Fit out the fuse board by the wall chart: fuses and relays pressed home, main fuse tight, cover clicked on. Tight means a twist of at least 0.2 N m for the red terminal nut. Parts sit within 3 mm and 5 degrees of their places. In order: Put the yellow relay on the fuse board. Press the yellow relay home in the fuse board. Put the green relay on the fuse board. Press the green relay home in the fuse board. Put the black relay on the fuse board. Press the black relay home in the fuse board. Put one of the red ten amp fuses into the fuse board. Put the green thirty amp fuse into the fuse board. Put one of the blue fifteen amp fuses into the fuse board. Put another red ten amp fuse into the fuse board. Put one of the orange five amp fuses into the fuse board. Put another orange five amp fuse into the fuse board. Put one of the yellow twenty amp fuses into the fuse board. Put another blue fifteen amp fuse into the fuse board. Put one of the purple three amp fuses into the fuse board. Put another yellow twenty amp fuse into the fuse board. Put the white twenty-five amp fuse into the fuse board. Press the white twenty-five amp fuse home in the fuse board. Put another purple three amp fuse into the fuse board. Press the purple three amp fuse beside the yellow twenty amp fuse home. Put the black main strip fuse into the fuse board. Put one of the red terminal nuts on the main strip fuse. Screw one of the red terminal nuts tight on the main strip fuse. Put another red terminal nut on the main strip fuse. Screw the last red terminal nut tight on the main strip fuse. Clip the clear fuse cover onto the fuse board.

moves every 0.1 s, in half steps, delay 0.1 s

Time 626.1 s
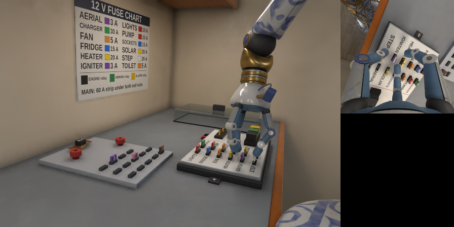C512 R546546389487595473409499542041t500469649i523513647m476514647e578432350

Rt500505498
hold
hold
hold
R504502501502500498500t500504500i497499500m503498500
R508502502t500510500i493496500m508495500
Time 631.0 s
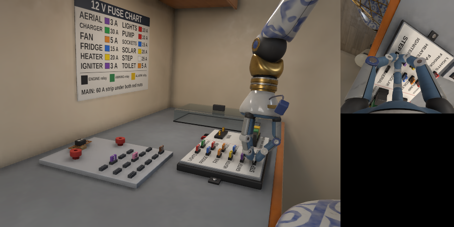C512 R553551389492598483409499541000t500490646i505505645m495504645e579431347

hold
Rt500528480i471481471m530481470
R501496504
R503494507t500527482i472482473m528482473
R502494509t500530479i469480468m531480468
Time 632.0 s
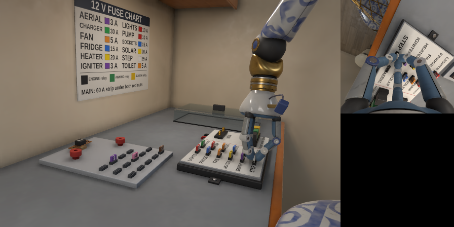C512 R553550389492598482409500541000t500490646i505505645m496505644e579431347

hold
hold
hold
R505490515
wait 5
R507488516
hold
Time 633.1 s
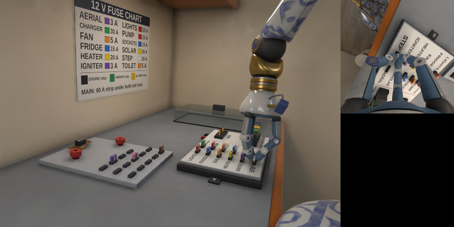C512 R553551389492598482409500541000t500490646i505505645m496505644e579431348

hold
hold
hold
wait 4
R505488515502500502500
hold
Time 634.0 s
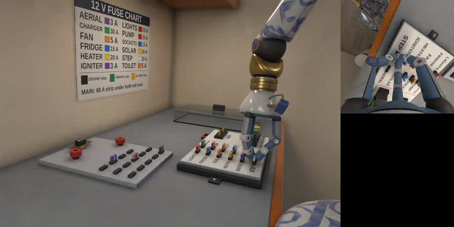C512 R553550389492598482409500541000t500490646i505505645m496505644e579431348

R505490515502500500500
hold
hold
hold
hold
hold
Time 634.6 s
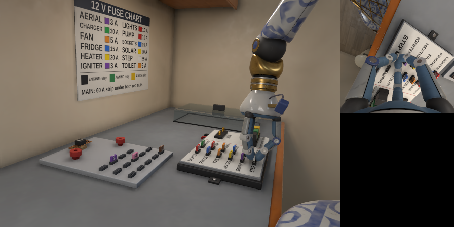C512 R553550389491598481409500541000t500490646i505505645m496505644e579431348

hold
hold
hold
hold
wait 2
R505488515500500500500
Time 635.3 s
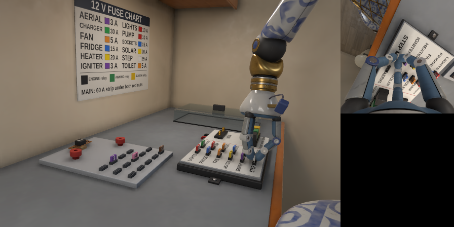C512 R553550389491598481409500541000t500490646i505505645m496505644e579431348

hold
hold
hold
hold
hold
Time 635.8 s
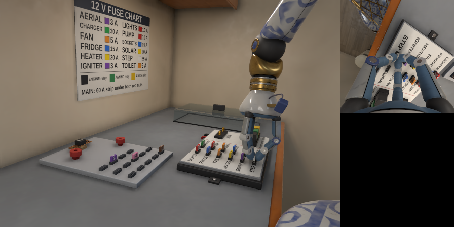C512 R553550389492598480409500541000t500490646i505505645m496505644e579431348

hold
hold
R505490515502500502500
hold
hold
hold
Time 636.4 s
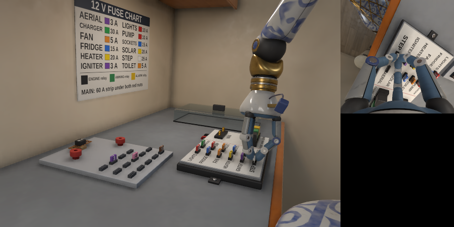C512 R553550389491598480409500541000t500490646i505505645m496505644e579431349

R507488516
hold
hold
hold
hold
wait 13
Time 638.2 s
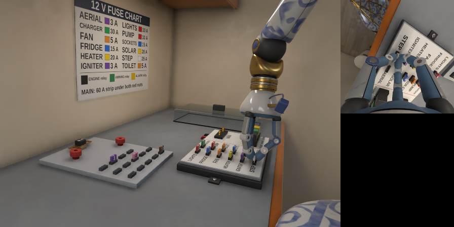C512 R553550389491598480409500541000t500490646i505505645m496505644e579431349

hold
hold
hold
hold
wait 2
R507488516500500502500
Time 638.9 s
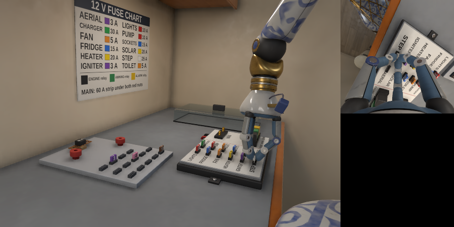C512 R553550389491598480409500541000t500490646i505505645m496505644e579431349

hold
R507488516502500500500
hold
hold
hold
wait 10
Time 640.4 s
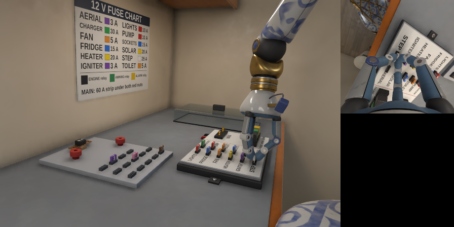C512 R553550389491597479409500541000t500490646i505505645m496505644e579432349

hold
hold
hold
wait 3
R507488516500500502500
hold
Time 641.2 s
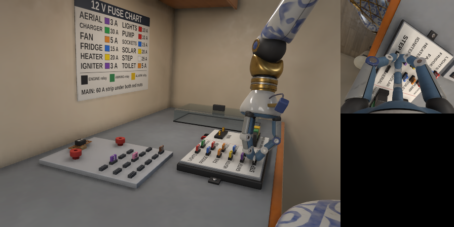C512 R553550389491597479409500541000t500491646i505505645m496505644e579432349

R507488516502500500500
hold
hold
hold
hold
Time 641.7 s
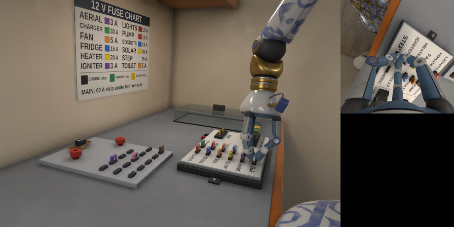C512 R553550389490597478409500541000t500491646i505505645m496505644e579432349

hold
hold
hold
hold
hold
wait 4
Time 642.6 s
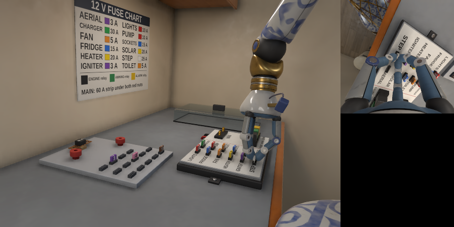C512 R553550389490597478409500541000t500491646i505505645m496505644e579432349

hold
hold
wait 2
R507488516502500502500
hold
hold
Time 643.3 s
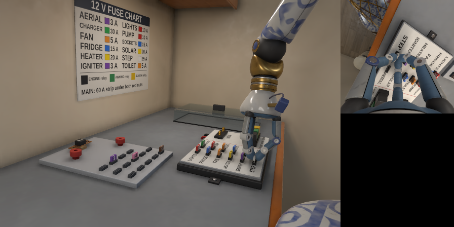C512 R553550389490597478409500541000t500491646i505505645m496505644e579432350

hold
hold
hold
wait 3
R507488516500500500500
hold
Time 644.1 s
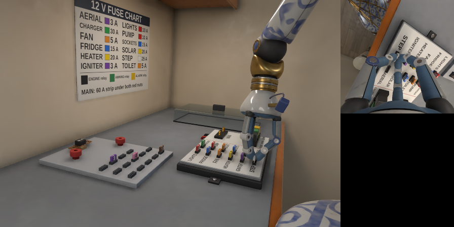C512 R553550389489597478409499541000t500491646i505505645m496505644e579432350

hold
hold
hold
hold
hold
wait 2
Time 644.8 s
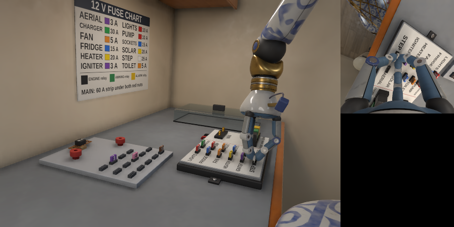C512 R553550389490597477409500541000t500491646i505505645m496505644e579432350

hold
hold
hold
R506488518
hold
hold
R507488516
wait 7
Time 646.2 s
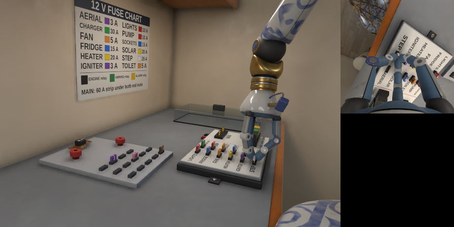C512 R553550390490597477409500541000t500491646i505505645m496505644e579432350

hold
hold
hold
R507488516502500502500
hold
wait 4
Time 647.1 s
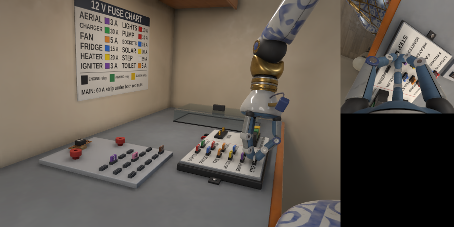C512 R553550390489597477409499541000t500491646i505505645m496505644e579432350

hold
hold
hold
R507488516500500500500
hold
Ri464477457
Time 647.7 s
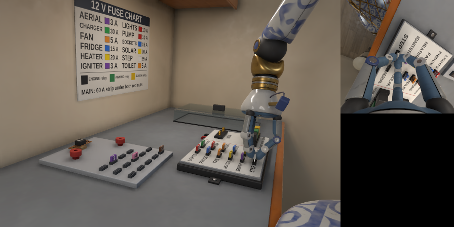C512 R553549390489597477409500541000t500490646i505505644m496505644e579432350

Rt500533474i465477461m535477460
Rt500529479i470480469m530480468
Rt500526482i472482473m528482473
hold
hold
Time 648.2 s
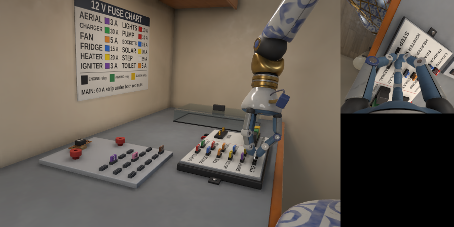C512 R554549392489597477409499541000t500490645i505505645m496505645e579432351

hold
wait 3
R498494498t500526483i473482474m527482474
R497490493504500499500t500525483i473482475m527482475
R497492493509500496500t500525484i474482476
R497496493513500495500m526483476
